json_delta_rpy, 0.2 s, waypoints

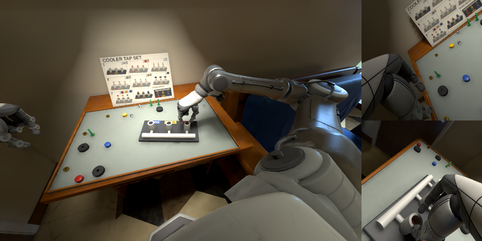R 474 -270 96, 0 0 -100, 27 96 0, 15, tips 15 29 134, 17 70 135, 7 49 70, -11 45 62. L 528 238 226, 0 0 -100, -97 26 0, 17, tips 15 -27 134, 17 -75 136, 7 -47 80, -11 -44 71. Base. Camera 126 -40 507, 62 -35 -70, -49 -87 0

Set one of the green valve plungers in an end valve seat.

{"right": {"grip": 0.17, "thumb": {"thumb_x": -0.6, "thumb_y": -1.5, "thumb_z": 0.0}, "index": {"index_x": -0.8, "index_y": 3.2, "index_z": 0.2}, "middle": {"middle_x": 0.0, "middle_y": -1.0, "middle_z": 4.0}, "ring": {"ring_x": 0.0, "ring_y": -2.0, "ring_z": 7.0}}, "left": {"position": {"x": 0.0, "y": 0.2, "z": 0.0}, "grip": 0.17, "thumb": {"thumb_x": -0.2, "thumb_y": 0.7, "thumb_z": 0.0}, "index": {"index_x": -0.1, "index_y": 0.3, "index_z": -0.1}, "middle": {"middle_x": -0.1, "middle_y": -0.2, "middle_z": 0.0}, "ring": {"ring_x": 0.0, "ring_y": 0.0, "ring_z": 0.1}}, "base": {"forward": 0.0, "left": -0.1, "turn_left": 0.0}}
